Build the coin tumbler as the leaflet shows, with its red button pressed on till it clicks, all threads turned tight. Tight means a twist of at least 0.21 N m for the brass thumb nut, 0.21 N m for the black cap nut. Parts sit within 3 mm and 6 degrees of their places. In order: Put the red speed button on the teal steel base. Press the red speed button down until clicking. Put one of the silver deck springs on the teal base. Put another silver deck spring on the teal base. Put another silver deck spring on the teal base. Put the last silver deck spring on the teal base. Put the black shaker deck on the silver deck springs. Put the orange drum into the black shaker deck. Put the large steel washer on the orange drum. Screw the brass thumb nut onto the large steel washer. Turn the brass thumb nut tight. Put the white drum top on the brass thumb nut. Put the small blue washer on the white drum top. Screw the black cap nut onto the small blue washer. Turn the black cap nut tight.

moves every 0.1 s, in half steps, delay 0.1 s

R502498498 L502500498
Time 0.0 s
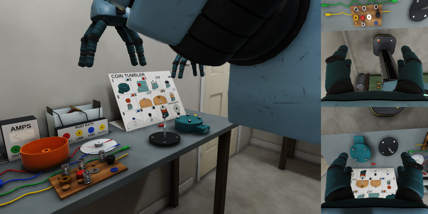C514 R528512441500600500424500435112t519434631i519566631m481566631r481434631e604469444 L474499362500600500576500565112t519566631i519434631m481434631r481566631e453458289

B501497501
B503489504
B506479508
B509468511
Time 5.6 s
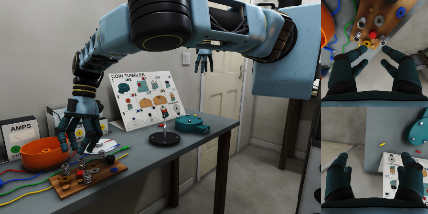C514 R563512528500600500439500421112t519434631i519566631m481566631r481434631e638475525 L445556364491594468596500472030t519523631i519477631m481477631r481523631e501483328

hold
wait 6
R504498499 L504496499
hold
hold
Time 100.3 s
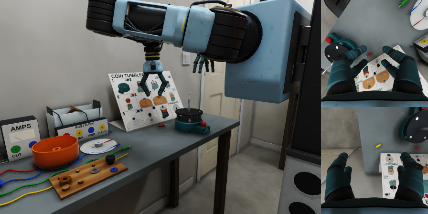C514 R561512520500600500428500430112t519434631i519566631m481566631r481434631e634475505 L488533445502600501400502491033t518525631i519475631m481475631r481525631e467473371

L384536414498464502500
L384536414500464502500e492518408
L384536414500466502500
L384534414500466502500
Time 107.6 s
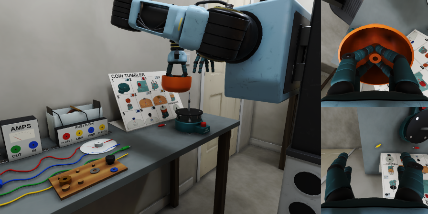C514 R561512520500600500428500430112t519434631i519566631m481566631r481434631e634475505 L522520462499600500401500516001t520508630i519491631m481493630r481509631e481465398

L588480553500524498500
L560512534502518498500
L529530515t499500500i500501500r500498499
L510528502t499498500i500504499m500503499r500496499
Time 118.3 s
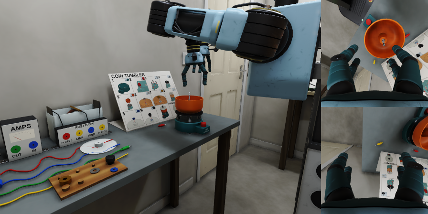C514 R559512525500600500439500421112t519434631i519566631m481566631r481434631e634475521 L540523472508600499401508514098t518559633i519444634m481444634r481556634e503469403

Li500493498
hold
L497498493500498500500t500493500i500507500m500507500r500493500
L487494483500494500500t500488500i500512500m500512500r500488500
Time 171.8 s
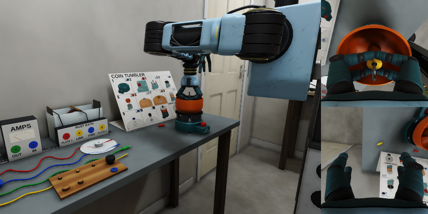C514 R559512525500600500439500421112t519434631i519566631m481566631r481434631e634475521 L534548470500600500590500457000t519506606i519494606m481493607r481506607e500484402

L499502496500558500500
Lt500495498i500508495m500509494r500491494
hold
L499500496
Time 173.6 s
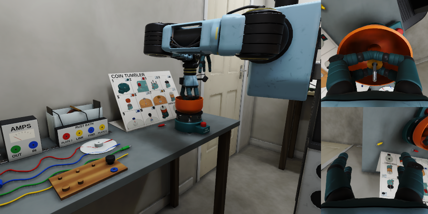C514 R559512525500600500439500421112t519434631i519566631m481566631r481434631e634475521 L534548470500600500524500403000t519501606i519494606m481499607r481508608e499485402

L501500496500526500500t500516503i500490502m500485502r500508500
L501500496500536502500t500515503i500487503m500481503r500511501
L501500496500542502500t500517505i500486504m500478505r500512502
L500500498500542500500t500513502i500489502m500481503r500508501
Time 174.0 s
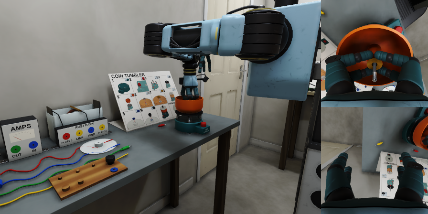C514 R559512525500600500439500421112t519434631i519566631m481566631r481434631e634475521 L534549470500600500510500401012t519513608i519485608m481488607r481515608e500485402

L500500498500536500500t500506501i500496501m500492501r500503501
L500498498500528500500t500501500i500501500m500499500
Lt500498500i500502500m500504500
L500498498500508500500t500498500
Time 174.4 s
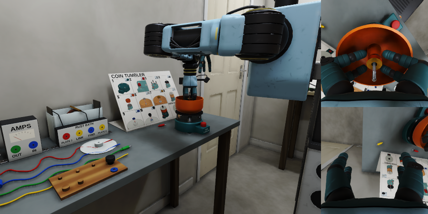C514 R559512525500600500439500421112t519434631i519566631m481566631r481434631e634475521 L534549470500600500490500400026t519521609i519479609m481477609r481520609e500485402

hold
hold
hold
L501472496t500503500i500497500m500497500r500503500
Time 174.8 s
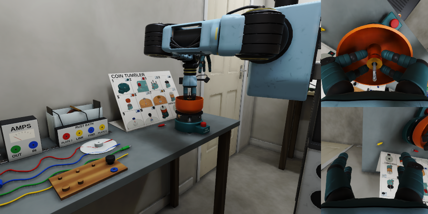C514 R559512525500600500439500421112t519434631i519566631m481566631r481434631e634475521 L534549470500600500488500401023t519520609i519480609m481480609r481520609e500485402

L499442496
L490406491500494500500t500503500m500497500
L473392482500488500500
L441410464500472500500
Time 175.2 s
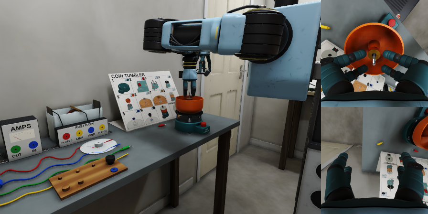C514 R559512525500600500439500421112t519434631i519566631m481566631r481434631e634475521 L532537469500600500491500400029t519523609i519477609m481478609r481523609e499479400

L405442448500456500500
L379474436500442500500
L368490429500438500500e456492406
L365498426498436500500
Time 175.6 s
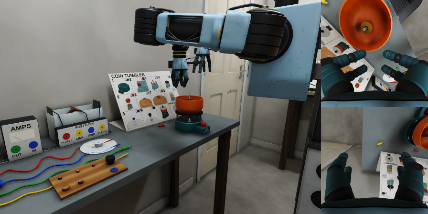C514 R559512525500600500439500421112t519434631i519566631m481566631r481434631e634475521 L515530460500600501519501402030t519523609i519477609m481477609r481523609e492477387

L367498427498436500500
L367500427498434500500
L365500426500436502500
L365500426500436502500
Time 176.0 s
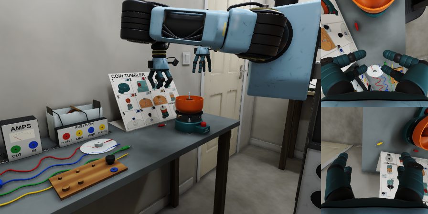C514 R559512525500600500439500421112t519434631i519566631m481566631r481434631e634474521 L493529449501600500553500415030t519523609i519477609m481477609r481523609e487477372

L365500426500436502500
L367500427500436502500
L367500427498436502500
L367500427498436502500
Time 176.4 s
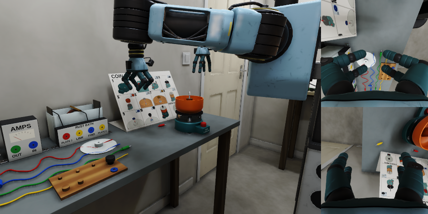C514 R559512525500600500439500421112t519434631i519566631m481566631r481434631e634474521 L471530437501600500579500439030t519523609i519477609m481477609r481523609e486478361

L366504429500436502500e499502475
L370522431500438502500e499508487
L377544435500442502500e498514498
L398576444500450502500
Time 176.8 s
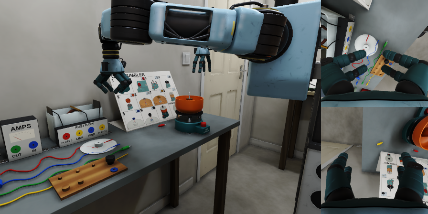C514 R559512525500600500439500421112t519434631i519566631m481566631r481434631e634474521 L450532425501600500596499471030t519523609i519477609m481477609r481523609e486479358

L422606456500462502500
L451630472500476502500
L474644486
L491648494
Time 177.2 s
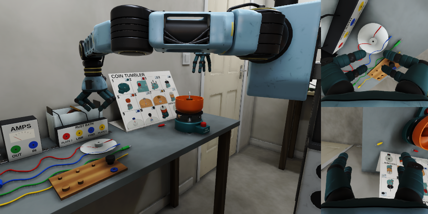C514 R559512525500600500439500421112t519434631i519566631m481566631r481434631e634475521 L440551419501600500599499488030t519523609i519477609m481477609r481523609e486487359

L500642500
L504624501502500502500
L504598501
L504562501
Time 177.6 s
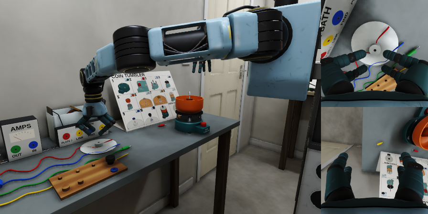C514 R559512525500600500439500421112t519434631i519566631m481566631r481434631e634474521 L439572419501600500599499489030t519523609i519477609m481477609r481523609e486496363

hold
hold
hold
hold
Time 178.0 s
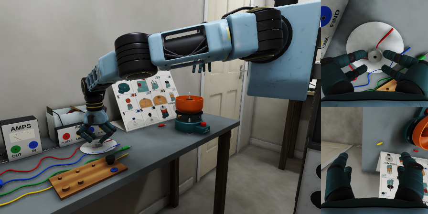C514 R559512525500600500439500421112t519434631i519566631m481566631r481434631e634475521 L439576419500600500599500488030t519523609i519477609m481477609r481523609e487498364

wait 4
L504498501
hold
hold
hold
L502498498
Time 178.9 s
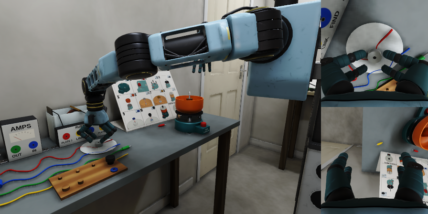C514 R559512525500600500439500421112t519434631i519566631m481566631r481434631e634474521 L439576420500600500599500488030t519523609i519477609m481477609r481523609e487498364

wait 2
L502512498t500488500i500512500m500512500r500488500
L502526498t500496498i500507497m500507497r500493497
L502532498t500496500i500504500m500504500r500496500
L502526498t500495500i500505500m500505500r500495500
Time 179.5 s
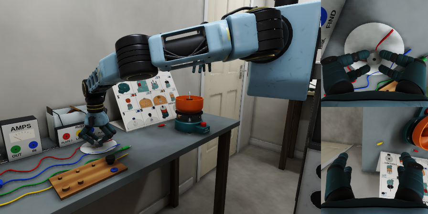C514 R559512525500600500439500421112t519434631i519566631m481566631r481434631e634475521 L440579420500600500599500488017t519517608i519484608m481484608r481516608e487499365

L502516498t500496501
Lt500495500
Lt500496497i500506496m500506496r500494496
Lt500491494i500513491m500513491r500487491
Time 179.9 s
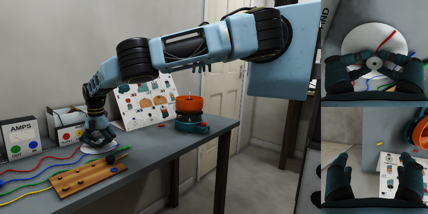C514 R559512525500600500439500421112t519434631i519566631m481566631r481434631e634474521 L440581420500600500599500488008t519512609i519488609m481488609r481512609e487500365

Lt500490492i500515488m500516488r500485488
Lt500493495i500511492m500511492r500489492
Lt500495498i500508495m500507496r500492495
Lt500497499i500505497m500505497r500495497
L502482498t500499500i500503499m500502499r500497499
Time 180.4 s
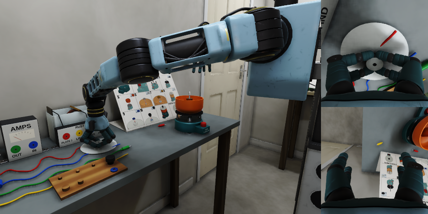C514 R559512525500600500439500421112t519434631i519566631m481566631r481434631e634475521 L440582420500600500599500488001t519509607i519491607m481492607r481508607e487500365

L502458498t500500501i500502500m500501500r500499500
L504426501i500501500m500500501
L508398502t500500501i500501500r500499500
L513378505i500500499m500499500r500501500
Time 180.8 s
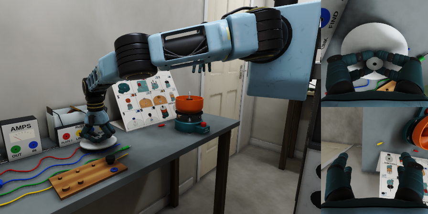C514 R559512525500600500439500421112t519434631i519566631m481566631r481434631e634474521 L440572420500600500599500488003t519510608i519491608m481491608r481509608e486496362

L521370509i500499500e494438482
L534370514m500499500e495442485
L547376519t500501500
L561384528
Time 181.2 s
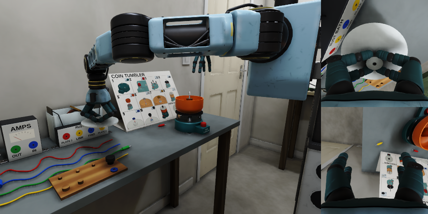C514 R559512525500600500439500421112t519434631i519566631m481566631r481434631e634474521 L444552422500600501599500488004t519510609i519490609m481490608r481510608e486486358

L574396535
L587410542
L598424547
L607440553
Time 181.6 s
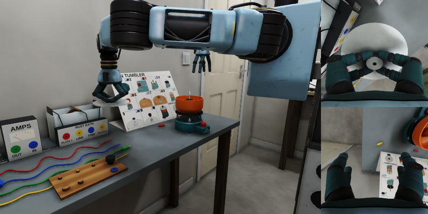C514 R559512525500600500439500421112t519434631i519566631m481566631r481434631e634474521 L457536429499600500599501489005t519511608i519490609m481490608r481510608e486481357

L614454557
L618470558
L620482558e503484548
L622490560e506484557
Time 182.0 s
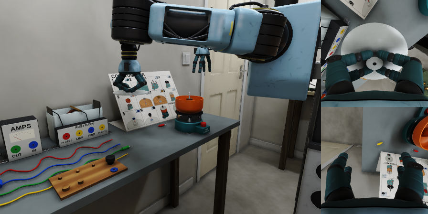C514 R559512525500600500439500421112t519434631i519566631m481566631r481434631e634474521 L475530439499600500599501488005t519511609i519490609m481490608r481510608e486478362

L622496558
L622500558
L620500558
L620500558
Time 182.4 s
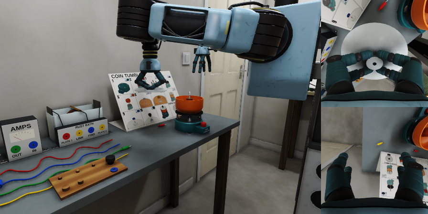C514 R559512525500600500439500421112t519434631i519566631m481566631r481434631e634474521 L494530449499600500599501489005t519511609i519490609m481490608r481510608e488476372

L620500558
L620500558
L620500558
L620500558
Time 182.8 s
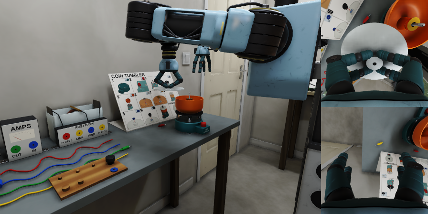C514 R559512525500600500439500421112t519434631i519566631m481566631r481434631e634474521 L514530459499600500599501488005t519511609i519490609m481490608r481510608e492475386

L618500558
L605504551
L581514539
L554518523
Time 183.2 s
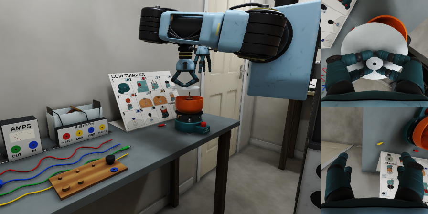C514 R560512525500600500439500421112t519434631i519566631m481566631r481434631e634474521 L531531469500600500599500489005t519511609i519490609m481490608r481510608e499475399

L528514511
hold
L502502498
hold
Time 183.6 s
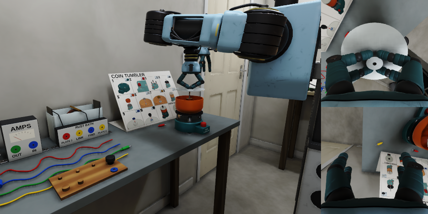C514 R559512525500600500439500421112t519434631i519566631m481566631r481434631e634474521 L534533470500600500599500489005t519511609i519490609m481490608r481510608e500476401

hold
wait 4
L499498496e502492500
hold
L499498496
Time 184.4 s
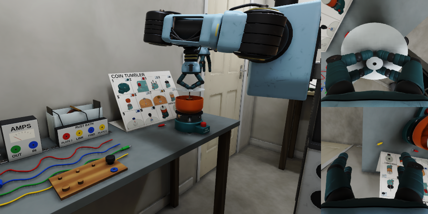C514 R559512525500600500439500421112t519434631i519566631m481566631r481434631e634474521 L534533470500600500599500489005t519511609i519490609m481490608r481510608e500475401

hold
hold
L499500496
L499504496502500498500
L499508496
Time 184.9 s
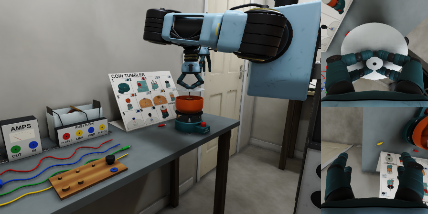C514 R559512525500600500439500421112t519434631i519566631m481566631r481434631e634475521 L534533470500600500599500489005t519511609i519490609m481490608r481510608e500475401

L499512496
L501514496
L500512498
L500510498
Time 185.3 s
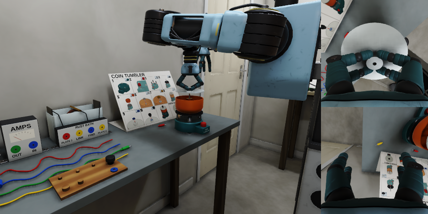C514 R559512525500600500439500421112t519434631i519566631m481566631r481434631e634475521 L534536470501600501599499489005t519511609i519490609m481490608r481510608e500476400

L500506498
hold
hold
hold
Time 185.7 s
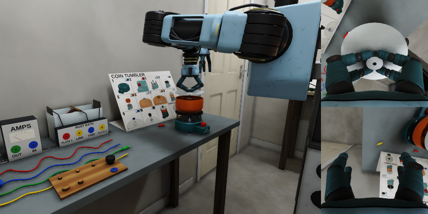C514 R559512525500600500439500421112t519434631i519566631m481566631r481434631e634475521 L534537470501600501599499489005t519511609i519490609m481490608r481510608e500477401

L501508496
L501516496
L501524496
L500526498
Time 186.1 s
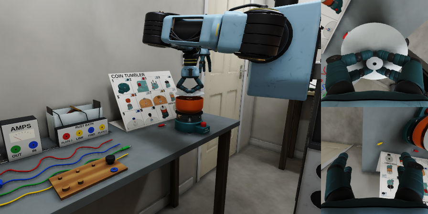C514 R559512525500600500439500421112t519434631i519566631m481566631r481434631e634475521 L534539470501600501599500488005t519511609i519490609m481490608r481510608e499478401

L500524498
L500520498
L501512496
L501506496
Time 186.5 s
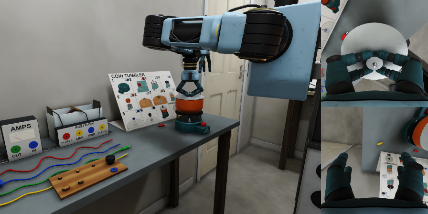C514 R559512525500600500439500421112t519434631i519566631m481566631r481434631e634475521 L534543470501600501599499488005t519511609i519490609m481490608r481510608e499479401

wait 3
Lt500501501i500499501m500498501r500501501
Lt500505501i500495501m500494501r500505501
Lt500509501i500491501m500490501r500510501
Lt500509500i500490500m500490501r500510501
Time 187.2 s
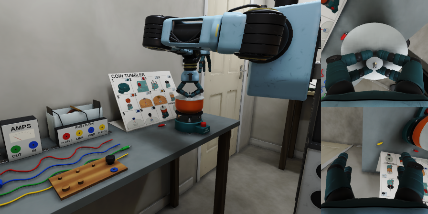C514 R559512525500600500439500421112t519434631i519566631m481566631r481434631e634475521 L534543470501600501599499488009t519513609i519488609m481488609r481512609e499479401

Lt500508500i500491500m500491501r500509501
Lt500504500m500493500r500507500
Lt500501500i500498500r500506500
Lm500496500
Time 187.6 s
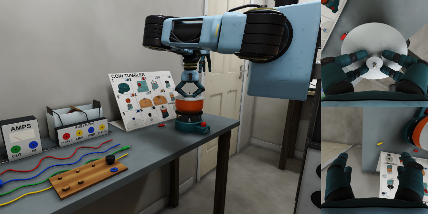C514 R559512525500600500439500421112t519434631i519566631m481566631r481434631e634475521 L534543470501600501599499489027t519522609i519478609m481479609r481521609e499479401

hold
Li500501500
Lt500498498i500504498m500503499r500496498
Lt500496497i500507496m500507497r500493497
Lt500495497i500507496m500509496r500491496
Lt500501501i500498501m500501501r500500501
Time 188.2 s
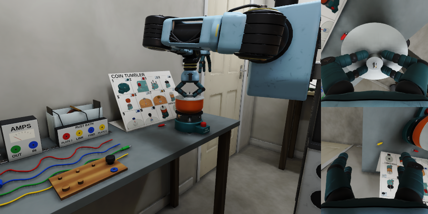C514 R559512525500600500439500421112t519434631i519566631m481566631r481434631e634475521 L534543470501600501599499488018t519518607i519484606m481481606r481519606e499480401

L500496498r500502503
L500474498i500495503
L497450493m500498502
L483432474500494500500
